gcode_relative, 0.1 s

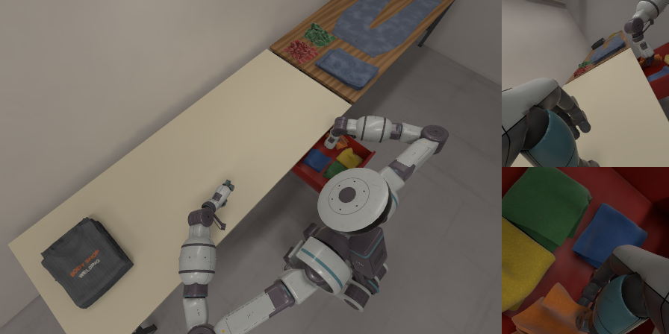R 415 -600 726, 7 -66 -75, 6 75 -66, 2, tips 21 48 152, 30 70 154, 6 70 153. L 606 189 936, 12 -35 -93, -29 88 -37, 44, tips 21 -25 153, 30 -90 154, 6 -90 154. Base. Camera 249 443 2178, 27 -33 -90, -74 -68 2

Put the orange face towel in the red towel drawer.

T1 G91 G1 X0.1 Y3.1 Z-5.0 A0.3 B0.0 C0.0 S0.0
T2 G91 G1 X0.0 Y0.0 Z0.0 A0.0 B0.0 C0.0 S44.5
